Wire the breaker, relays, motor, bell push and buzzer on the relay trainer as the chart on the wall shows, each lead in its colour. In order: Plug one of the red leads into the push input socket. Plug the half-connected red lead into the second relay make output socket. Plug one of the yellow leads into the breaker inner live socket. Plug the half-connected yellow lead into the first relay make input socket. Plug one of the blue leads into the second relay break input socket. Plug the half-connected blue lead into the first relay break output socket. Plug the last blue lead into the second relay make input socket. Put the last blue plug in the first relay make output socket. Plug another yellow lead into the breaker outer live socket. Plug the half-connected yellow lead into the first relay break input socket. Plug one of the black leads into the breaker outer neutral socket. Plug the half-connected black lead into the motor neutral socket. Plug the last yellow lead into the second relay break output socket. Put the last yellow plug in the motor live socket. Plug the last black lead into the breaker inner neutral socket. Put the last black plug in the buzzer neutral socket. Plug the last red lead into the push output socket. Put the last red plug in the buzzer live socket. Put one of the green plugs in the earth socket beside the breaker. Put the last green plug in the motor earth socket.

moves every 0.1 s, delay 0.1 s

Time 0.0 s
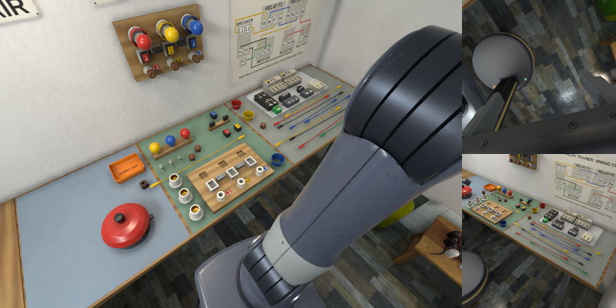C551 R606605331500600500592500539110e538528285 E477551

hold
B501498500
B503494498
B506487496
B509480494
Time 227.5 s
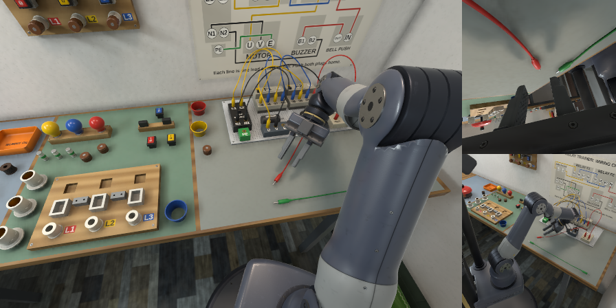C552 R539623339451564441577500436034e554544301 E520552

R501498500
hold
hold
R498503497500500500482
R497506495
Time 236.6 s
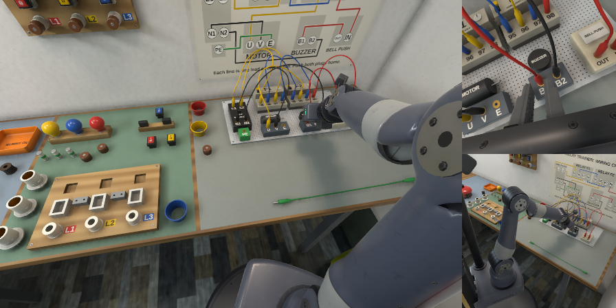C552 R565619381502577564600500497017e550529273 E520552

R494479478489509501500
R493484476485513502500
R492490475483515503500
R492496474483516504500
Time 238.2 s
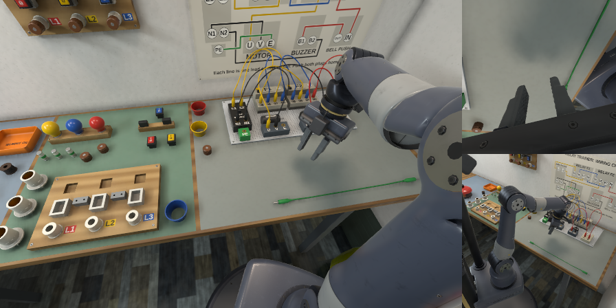C552 R550615339477596482562500422034e549529272 E520552

R492505475491515515500
R492505475492516516500
R492506476493516517500
R492508477494515517500
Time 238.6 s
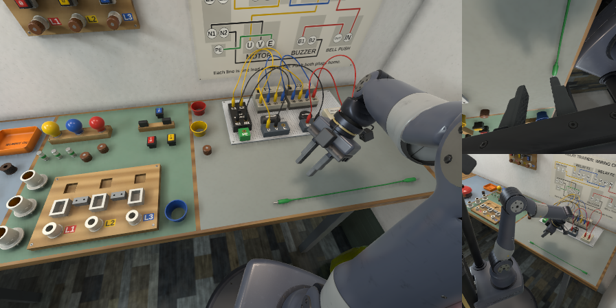C552 R546617328450584477542500409034e552528270 E520552

R493509479495513515500
R495509483496511512500
R496508488498508509500
R498507492499504505500
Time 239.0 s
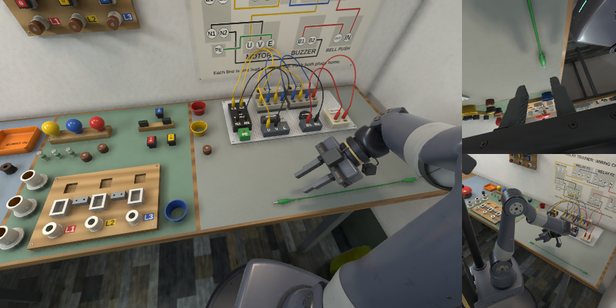C552 R543621319429568484522500402034e556529269 E520552

R499504496499502502500
R500502498
hold
hold
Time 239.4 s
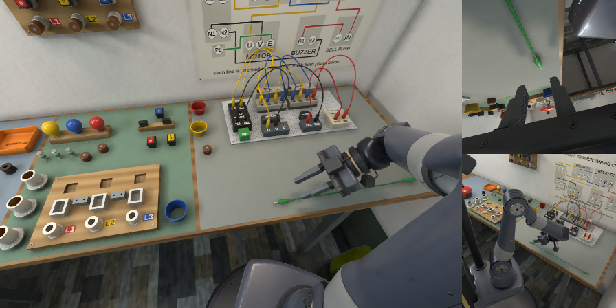C552 R542623317425565487518500402034e557529270 E520552

hold
hold
R500500500
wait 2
R498503499500500500482
R495506498
R491510497
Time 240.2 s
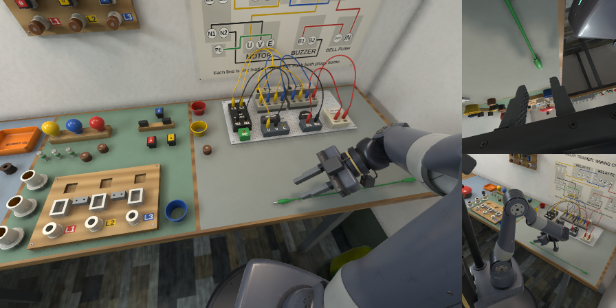C552 R542624317425565486518500402029e557529270 E520552

R488514496
R487515496
R489515496
R492514497
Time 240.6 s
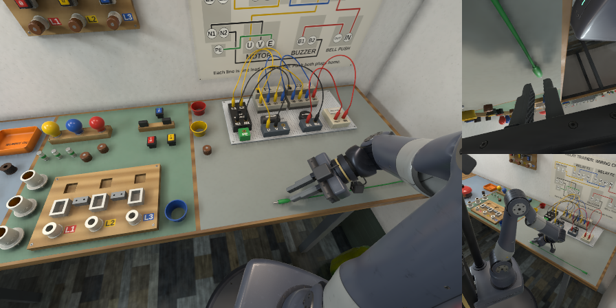C552 R538629316425565486518500402016e557529272 E520552

R495512498
R497508499
R499505499
hold
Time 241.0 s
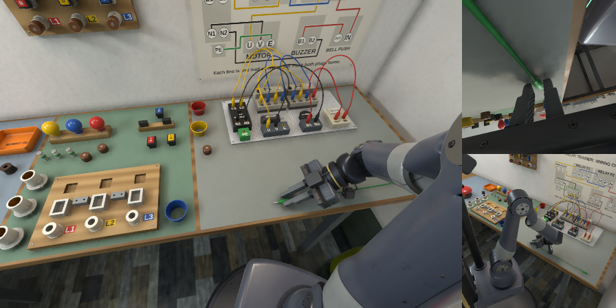C552 R534635315425565486518500402016e557530275 E520552

R500501500500500500484
hold
hold
hold
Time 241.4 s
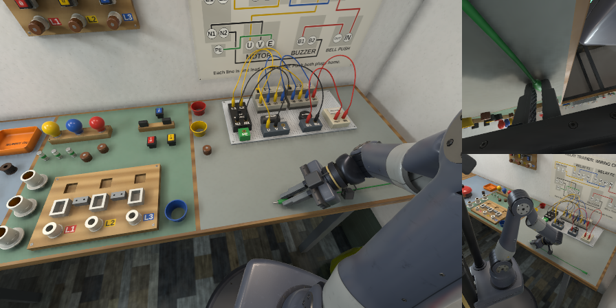C552 R534635315425564486518500402010e557531276 E520552

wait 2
R501498500
R501494500
R501487501501498499500
R500482504501496497500
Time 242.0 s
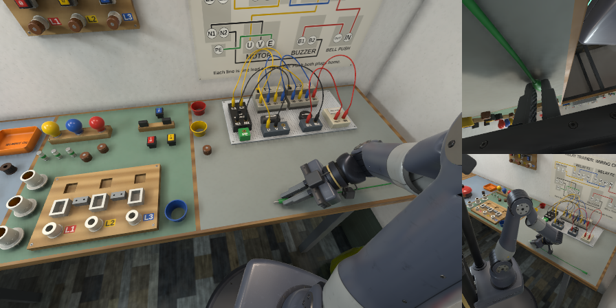C552 R534634315425565486518500402010e557530275 E520552

R498480507502493493500
R496480510503490490500
R493484514504486488500
R491489517505484486500
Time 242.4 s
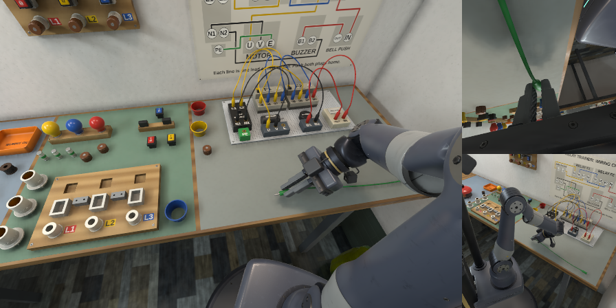C552 R534626318433572481528500404010e552528269 E520552

R491493518506483485500
R491495518508483485500
R491496518509483486500
R491497518511483486500
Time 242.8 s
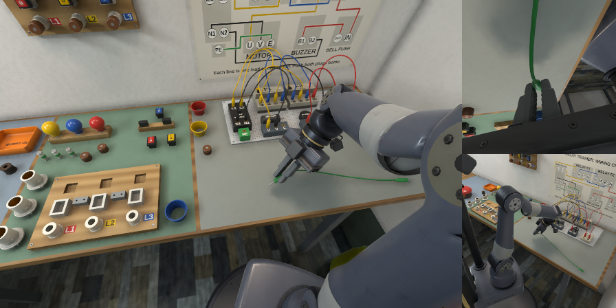C552 R530623325454585474549500413010e547528269 E520552

R491497518511483487500
R491497518512482488500
R492497518513482489500
R492497518514483489500
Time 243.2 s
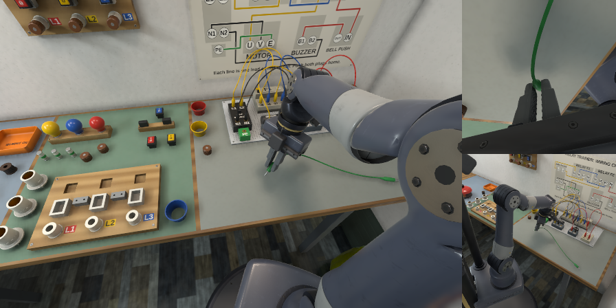C552 R526621334482597481573500431010e543528269 E520552

R492497519514483490500
R492497519515483491500
R492497519516482492500
R492497518516482494500
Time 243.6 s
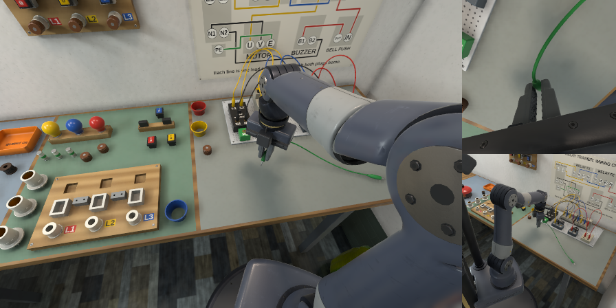C552 R522620342500600500588500453010e540528267 E520552

R492497519516483495500
R492496519516483495500
R492496519517483496500
R492497519517483498500
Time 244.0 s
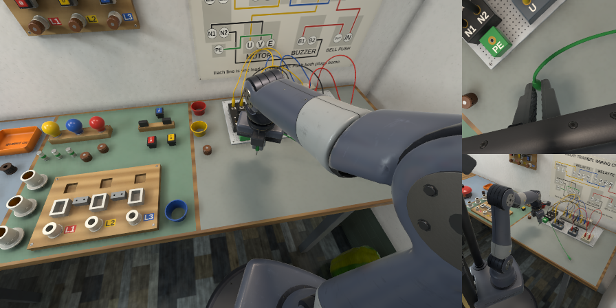C552 R519619350506597522597500475010e540527264 E520552

R492497520517482499500
R492496520518482500500
R492497520516484501500
R493498520514487502500
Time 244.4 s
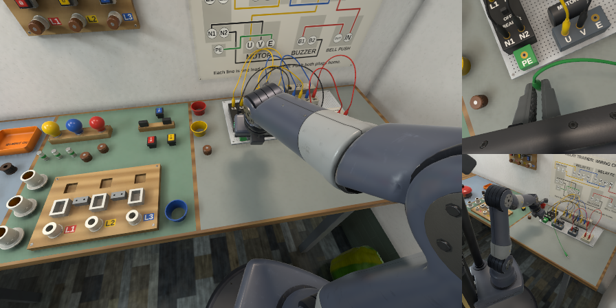C552 R514618360497587550600500506010e540526261 E520552

R494501520510490502500
R495503520507493501500
R496505519504496501500
R498505516
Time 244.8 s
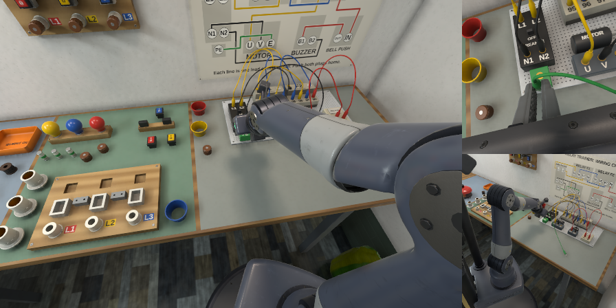C552 R511619369486577562598500522010e540527265 E520552

R499504511
R499502506
R500501502
hold
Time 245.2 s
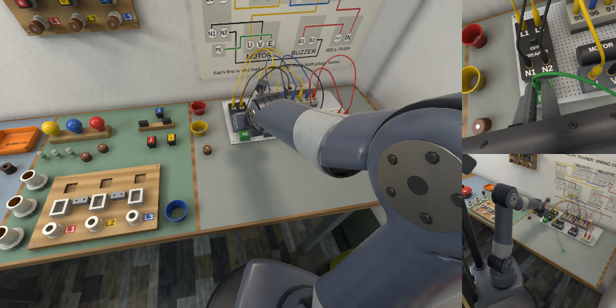C552 R510621374485577563597500523010e538528270 E520552

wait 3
R501500499
R501501499
R501503499
R501504499
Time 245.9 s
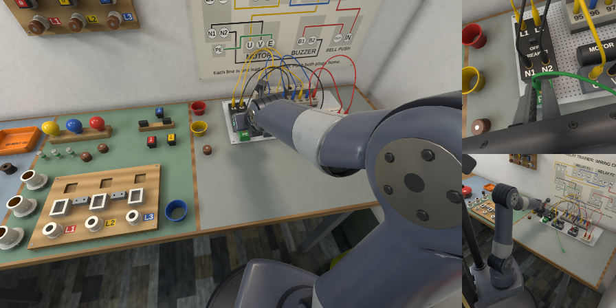C552 R510621375485577563597500523010e538529271 E520552

R501504499
R501503500
R501502500
hold
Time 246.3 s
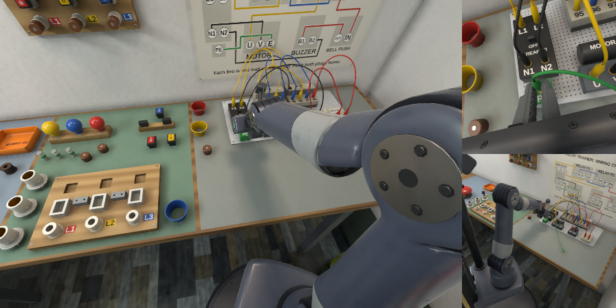C552 R510623375485577563597500523010e538529272 E520552

hold
R501505499
R501510499
R501514499
R501515500
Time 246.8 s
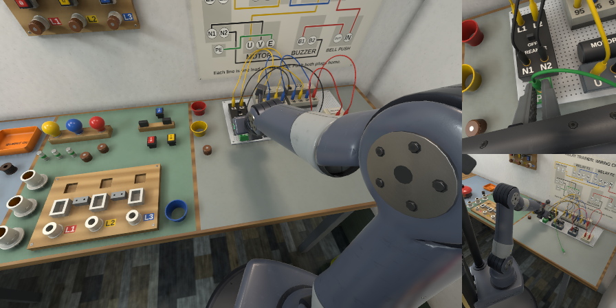C552 R510625375485576563597500523010e538529273 E520552

R501514500
R501515499498500499500
R501512499
R501508499
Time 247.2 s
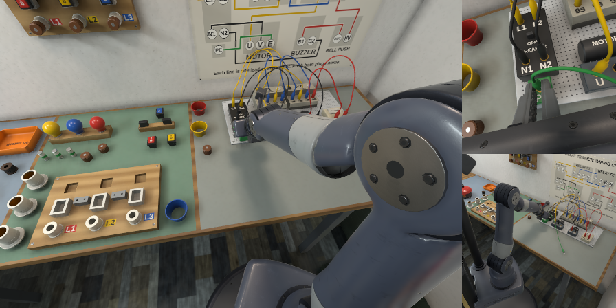C552 R510626375485575565597500523010e537530274 E520552

R501503499
R501498499
R501497499
hold
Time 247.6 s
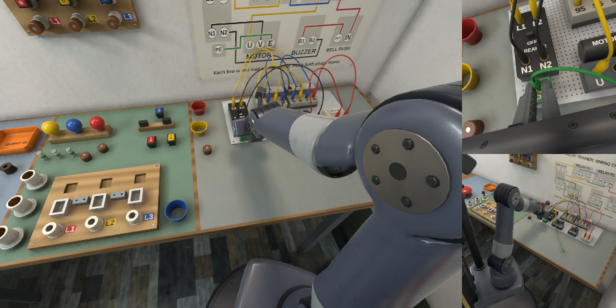C552 R510626375485576564597500523010e538529273 E520552

hold
R501497499500500500510
R501497499500500500507
hold
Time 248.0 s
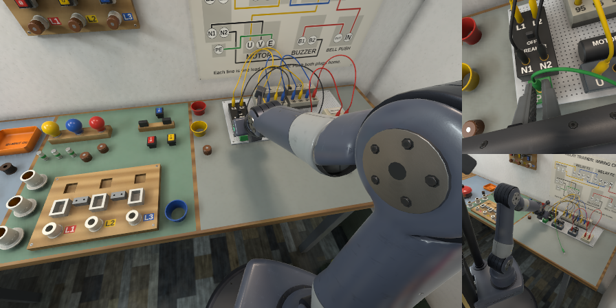C552 R510626375485576563597500523015e538529273 E520552

hold
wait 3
R501499498
R502494495
R502488492
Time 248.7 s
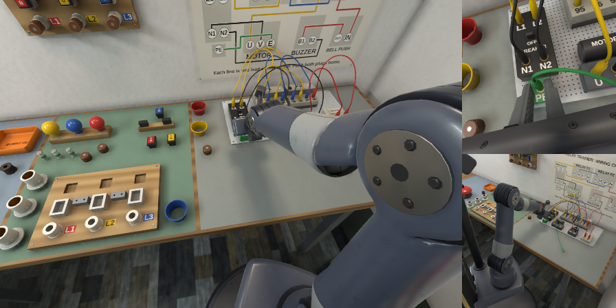C552 R510625374485577563597500523017e538529273 E520552

R504482490499499500500
R507477487497498499500
R513476486494497498500
R519477486489494497500
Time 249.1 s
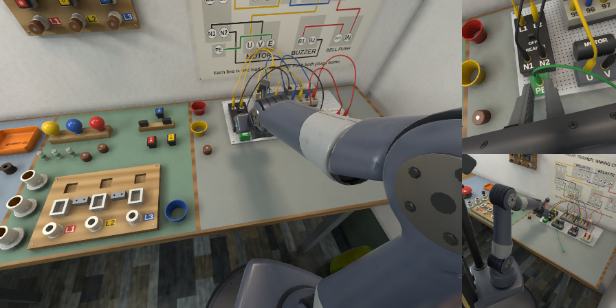C552 R512618370485578561597500524017e540527265 E520552

R524483486485491495500
R528489487482489494500
R531496487480489492500
R532502488480489491500
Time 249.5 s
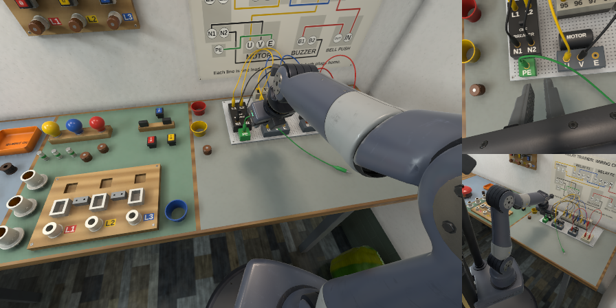C552 R522610364484590541593500536017e543527262 E520552

R532505488480488490500
R533507488480488489500
R532507488481488488517
R532507488482488487500
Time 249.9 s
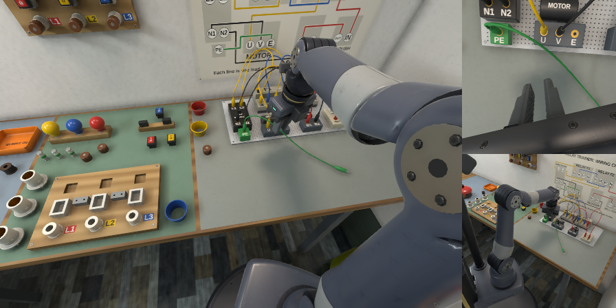C552 R535612359494599510585500553017e544529272 E520552

R532506488483488486500
R532506488484488486500
R532506488484488485500
R532506488484488484500
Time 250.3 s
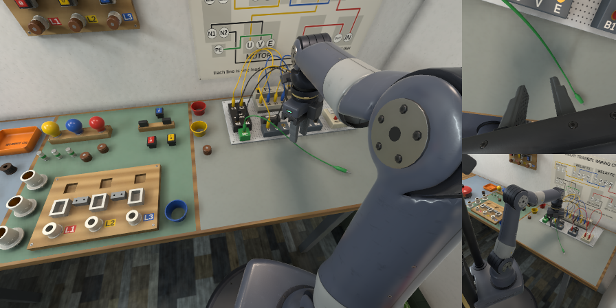C552 R549614354514598485574500568034e544532282 E520552

R531506489486488483500
R531507489487488482500
R530508489487488482500
R530509489488488483500
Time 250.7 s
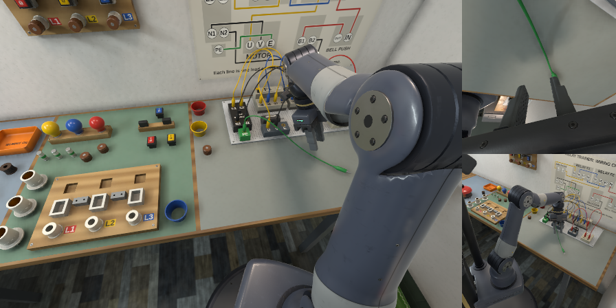C552 R563617349541586470560500580034e543535289 E520552

R526509490491490485500
R520509492493492487500
R514508494495494491500
R508507496498497495500
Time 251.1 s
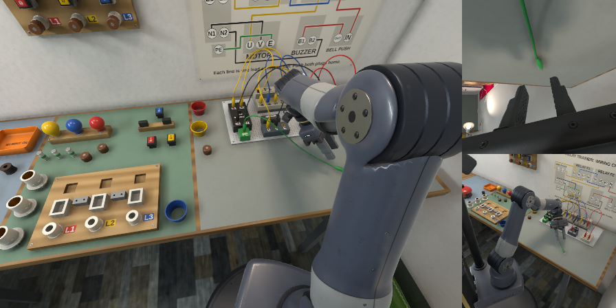C552 R573621346562570466548500588034e542538293 E520552

R504504498499499498500
hold
hold
hold
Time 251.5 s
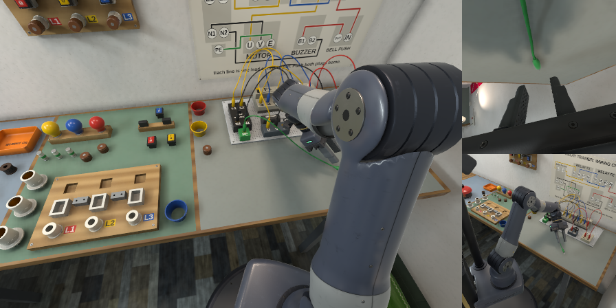C552 R576623344569564466544500590034e541538294 E520552

hold
R502502498501501500482
R505506497
R510510495500501500500
R513514494500502500500
R513516494500502500500
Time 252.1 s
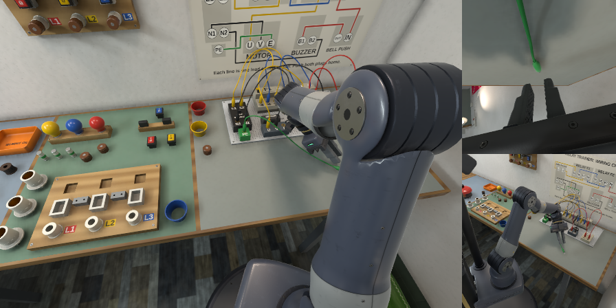C552 R578625344568564466545500589018e542539295 E520552

R511516494
R508514495500501500500
R505510497
R503507498
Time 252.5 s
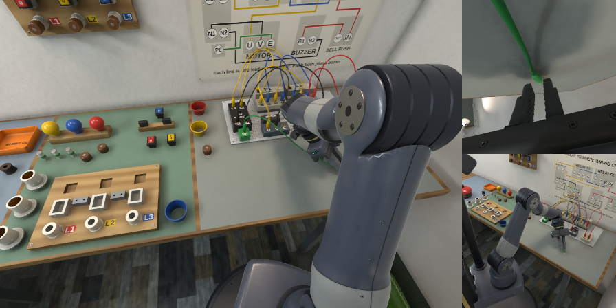C552 R583633341567564464547500588016e544541298 E520552

R502505499
hold
R501501499
R501501499500500500484
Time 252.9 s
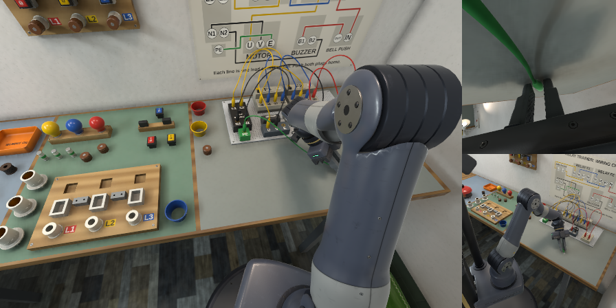C552 R584635341567564463548500588016e545541299 E520552

hold
hold
hold
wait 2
R501497500
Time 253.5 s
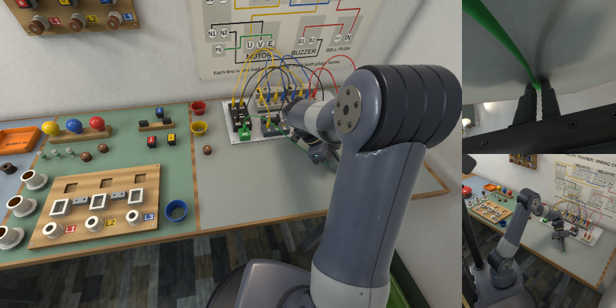C552 R584635341567564463548500588010e545541299 E520552

R500493501
R499484501501501502500
R498477500502503504500
R498469500505505507500
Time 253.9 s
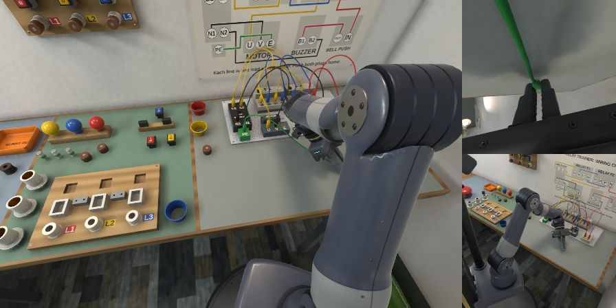C552 R584632341567565463548500588010e545540297 E520552

R498465500507508510500
R497463500509510514500
R497462501511512516500
R495462503513513516500
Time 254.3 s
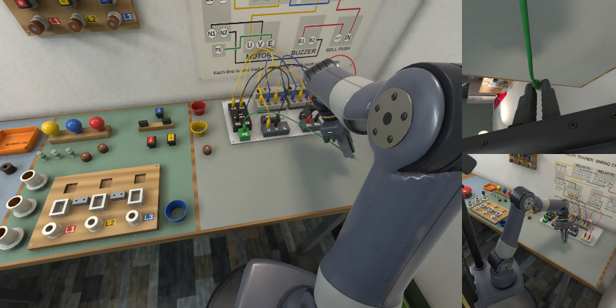C552 R582615342548580465560500580010e547534287 E520552

R493463506514514516500
R489466508515513515500
R486469511515513514500
R481475515516513513500
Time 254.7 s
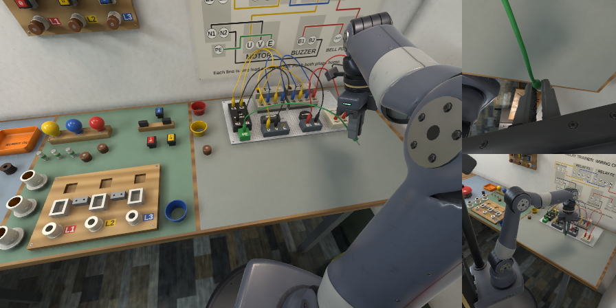C552 R578600345521595477575499566010e550531278 E520552

R477483518517513513500
R475492521518514512500
R474500523518514511500
R473509523519513510500
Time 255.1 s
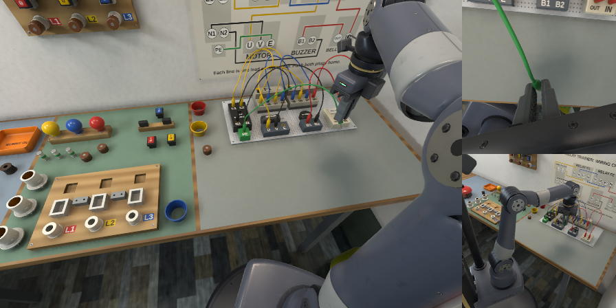C552 R568594354501600500587499549010e550529272 E520552

R473515522520513509500
R474519521520513508500
R476520521520513507500
R478520519521513506500
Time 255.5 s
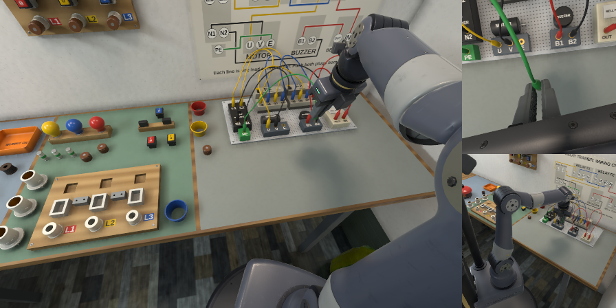C552 R556601364491595530595500531010e548527266 E520552

R480520517520512505500
R483523516518511503500
R486526516515510502500
R489527517511507501500
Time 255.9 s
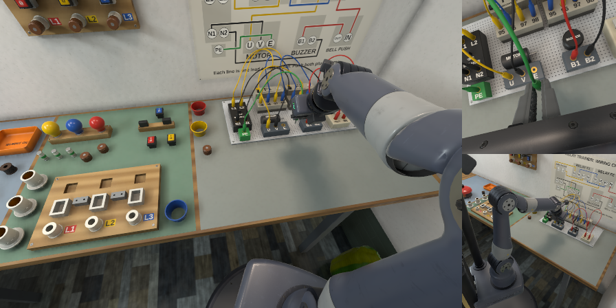C552 R549609371492584554599500515010e546526262 E520552

R491524517508504501500
R494517517
R497510515
R499505511
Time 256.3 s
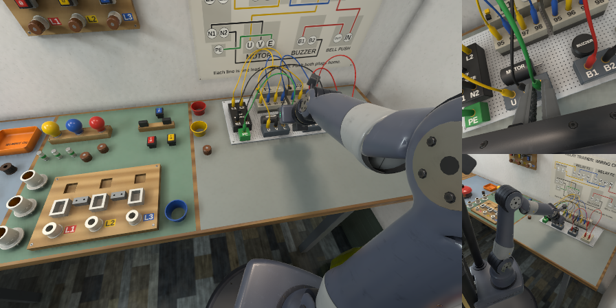C552 R544619379495576564600500507010e546528270 E520552

R499503506
R500501502
hold
hold
